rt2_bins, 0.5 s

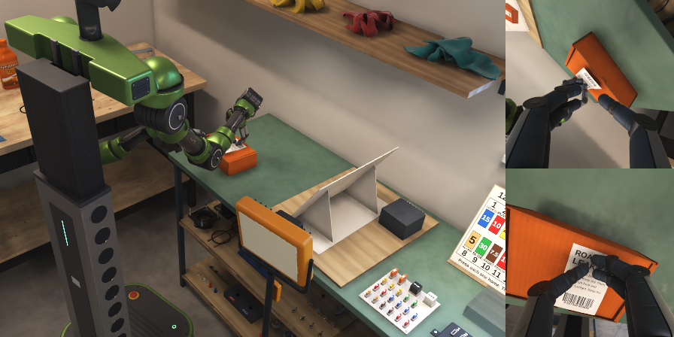R 641 -53 85, 3 -3 -100, 18 -98 3, 3, tips 0 -10 141, 12 10 144, -12 10 144. L 465 -7 149, 76 -31 -57, -14 78 -61, 23, tips 0 21 145, 12 -20 146, -12 -20 146. Base. Camera -815 -1239 1315, 65 48 -59, 63 -78 5

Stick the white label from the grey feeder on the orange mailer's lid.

0 128 128 128 128 128 128 206 128 116 133 128 140 132 128 139 132 121 129 130 132 125 129 206 128 128 128 128 128 128 128 128 128 128 128 128
